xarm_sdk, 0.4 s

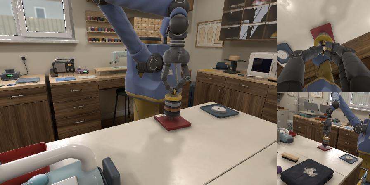R 527 -545 1054, -1 0 -100, -71 -71 0, 2, tips 0 -12 173, 15 12 178, -15 11 178. Base. Camera 920 -1146 1242, -69 67 -29, 69 72 1
arm.set_servo_cartesian([527.1, -544.9, 1054.0, 179.9, 0.4, -44.9])
arm.set_gripper_position(9)
arm.move_thumb(0.0, -12.4, 173.0)
arm.move_index(15.2, 12.1, 178.0)
arm.move_middle(-15.2, 11.4, 178.4)
base.move(0.0, 0.0, 0.0)

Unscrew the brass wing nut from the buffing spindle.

arm.set_servo_cartesian([527.2, -545.2, 1055.4, 179.6, 0.4, -45.0])
arm.set_gripper_position(292)
arm.move_thumb(0.0, -41.1, 176.4)
arm.move_index(15.2, 35.2, 177.8)
arm.move_middle(-15.2, 35.1, 178.3)
base.move(0.0, 0.1, 0.0)
